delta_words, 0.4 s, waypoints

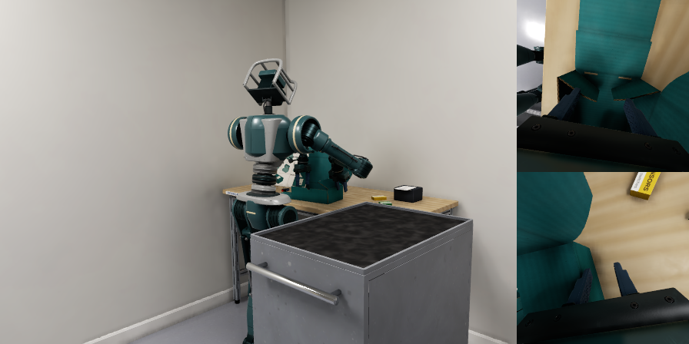R 466 455 2345, 24 91 35, 69 10 -72, 40. L 255 443 2497, -3 100 1, 73 2 69, 78. Base. Camera 533, 0 14 99, 100 3 0

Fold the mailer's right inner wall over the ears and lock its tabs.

R down 1 near 1 tipleft 1 open 15 L down 5 tipaway 0 close 1 B500500500
